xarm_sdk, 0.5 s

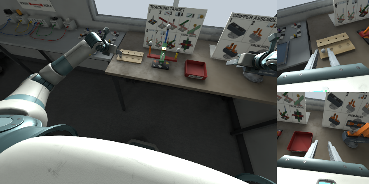R 686 -402 158, 71 -4 -71, -6 -100 0, 44. L 740 323 73, 70 -11 -71, -16 -99 0, 39. Base. Camera 123 16 568, 53 13 -84, 23 -97 0
right.set_servo_cartesian([685.6, -402.2, 157.7, -179.8, -45.0, -3.8])
right.set_gripper_position(292)
left.set_servo_cartesian([740.4, 323.0, 73.3, -179.9, -44.9, -9.2])
left.set_gripper_position(259)
base.move(0.0, 0.0, 0.0)

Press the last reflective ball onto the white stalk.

right.set_servo_cartesian([685.5, -402.3, 157.7, -179.8, -45.0, -3.8])
left.set_servo_cartesian([758.0, 319.0, 47.4, -179.9, -44.9, -9.2])
base.move(0.1, -0.1, 0.0)
